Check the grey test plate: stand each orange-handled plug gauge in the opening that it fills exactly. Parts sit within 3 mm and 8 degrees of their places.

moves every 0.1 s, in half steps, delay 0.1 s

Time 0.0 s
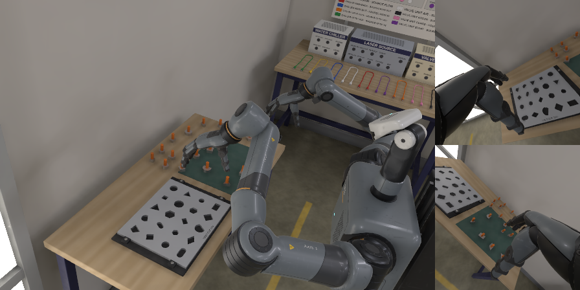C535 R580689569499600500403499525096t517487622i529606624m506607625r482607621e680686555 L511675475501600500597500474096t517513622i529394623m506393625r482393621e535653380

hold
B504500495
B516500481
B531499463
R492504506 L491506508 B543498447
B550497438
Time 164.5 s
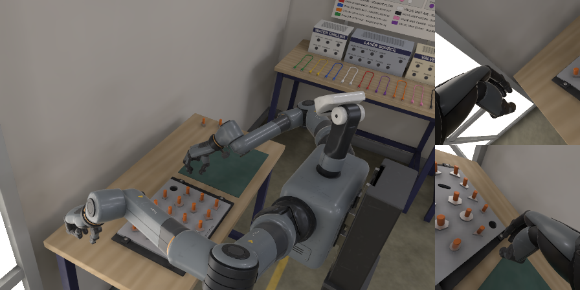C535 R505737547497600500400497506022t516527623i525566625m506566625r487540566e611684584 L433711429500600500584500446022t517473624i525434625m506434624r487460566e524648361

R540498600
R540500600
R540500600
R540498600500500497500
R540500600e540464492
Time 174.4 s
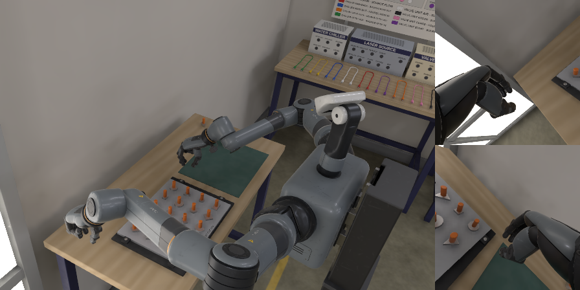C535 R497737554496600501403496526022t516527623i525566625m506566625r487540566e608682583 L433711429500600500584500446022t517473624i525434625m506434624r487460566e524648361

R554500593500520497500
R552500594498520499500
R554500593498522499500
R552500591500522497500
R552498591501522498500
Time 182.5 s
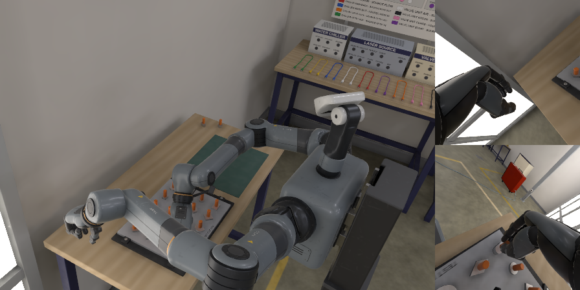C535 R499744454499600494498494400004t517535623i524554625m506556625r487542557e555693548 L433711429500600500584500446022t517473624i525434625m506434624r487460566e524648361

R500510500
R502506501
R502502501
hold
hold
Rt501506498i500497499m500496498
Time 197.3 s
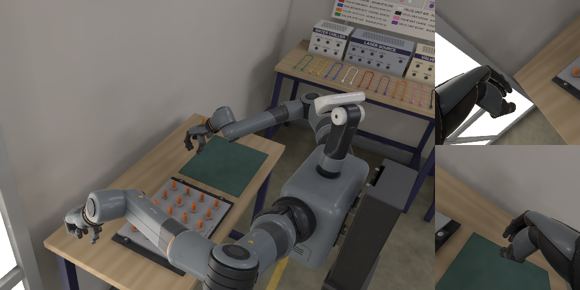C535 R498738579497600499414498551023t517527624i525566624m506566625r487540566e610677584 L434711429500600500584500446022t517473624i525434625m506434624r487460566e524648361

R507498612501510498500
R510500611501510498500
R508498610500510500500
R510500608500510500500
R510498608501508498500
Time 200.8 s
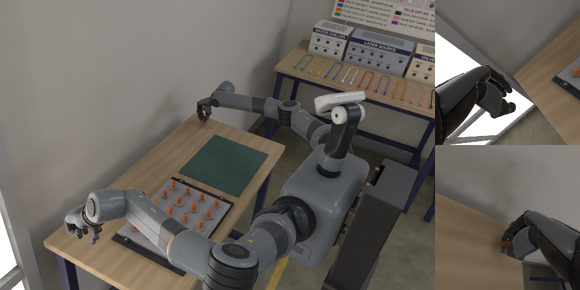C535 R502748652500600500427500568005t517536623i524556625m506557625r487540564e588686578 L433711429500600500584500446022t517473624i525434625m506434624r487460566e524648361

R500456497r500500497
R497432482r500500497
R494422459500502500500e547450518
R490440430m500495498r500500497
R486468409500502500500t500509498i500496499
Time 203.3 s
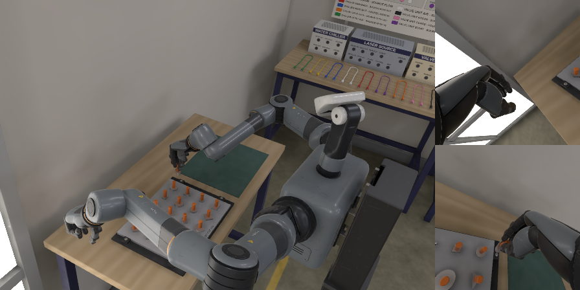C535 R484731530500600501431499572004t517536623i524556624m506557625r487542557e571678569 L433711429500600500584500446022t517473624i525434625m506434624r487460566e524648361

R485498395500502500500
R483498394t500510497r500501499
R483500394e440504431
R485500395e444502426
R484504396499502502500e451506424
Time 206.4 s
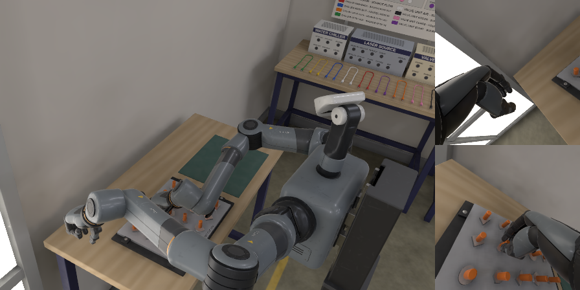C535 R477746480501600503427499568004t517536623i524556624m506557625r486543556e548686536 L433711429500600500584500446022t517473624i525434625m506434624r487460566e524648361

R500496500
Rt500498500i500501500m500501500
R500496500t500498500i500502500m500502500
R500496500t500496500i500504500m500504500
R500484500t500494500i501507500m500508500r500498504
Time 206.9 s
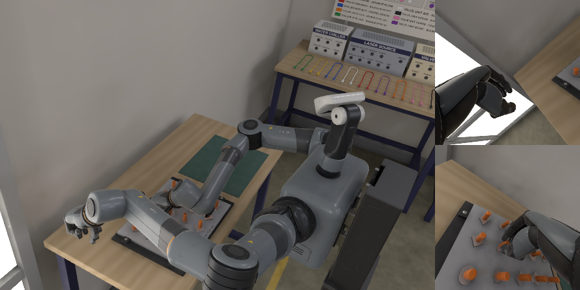C535 R476745480501600503427499568010t517533624i525558624m506560625r486543556e548686536 L433711429500600500584500446022t517473624i525434625m506434624r487460566e524648361

R502466501i501507500m500506500r500497506
R507446513500494500500r500498508e507468526
R516432528497484500500
R526432550497478500500r500500504
R535440567498474499500
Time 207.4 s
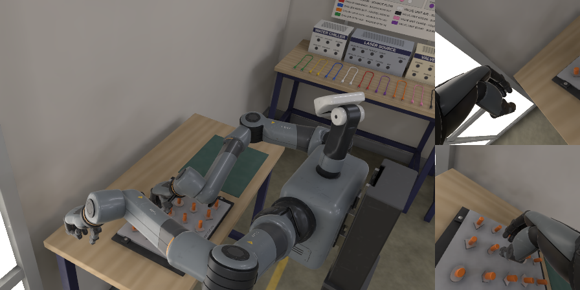C535 R480731486500600502420499560022t517528624i525566624m506566625r487540565e552679547 L433711429500600500584500446022t517473624i525434625m506434624r487460566e524648361

R541450577498472499500r500500502
R544456579498472499500e573478591
R542460578498474499500e580474583
R541462577498476499500
R534470563500480500500
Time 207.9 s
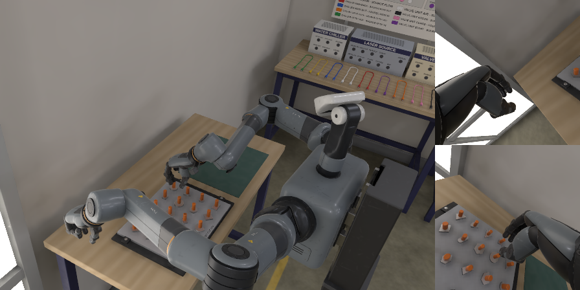C535 R490720505500600501408500540022t517527624i525566624m506566625r487540567e572673570 L433711429500600500584500446022t517473624i525434625m506434624r487460566e524648361

R523478545500486500500
R512488523498492499500
R504496508
hold
hold
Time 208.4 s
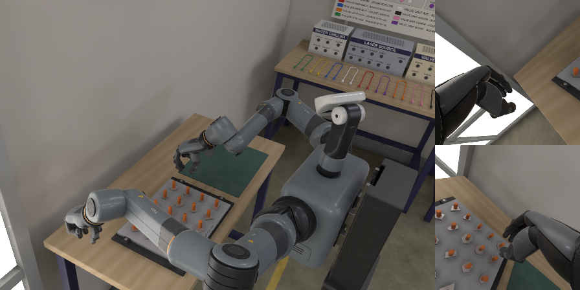C535 R494716513500600500405500531022t517527624i525566624m506566625r487540567e580672575 L433711429500600500584500446022t517473624i525434625m506434624r487460566e524648361

hold
hold
hold
hold
hold
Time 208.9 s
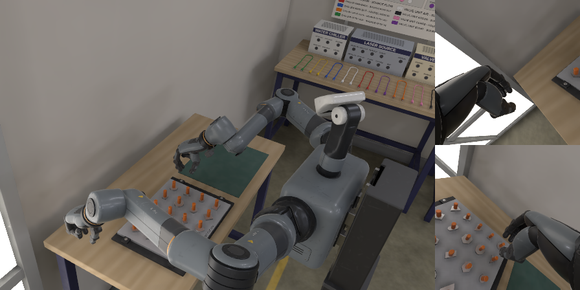C535 R494716513500600500405500531022t517527624i525566624m506566625r487540567e580672575 L433711429500600500584500446022t517473624i525434625m506434624r487460566e524648361

hold
hold
hold
hold
hold
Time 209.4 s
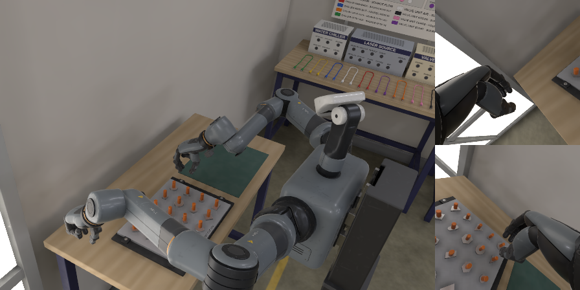C535 R494716513500600500405500531022t517527624i525566624m506566625r487540567e580672575 L433711429500600500584500446022t517473624i525434625m506434624r487460566e524648361

done
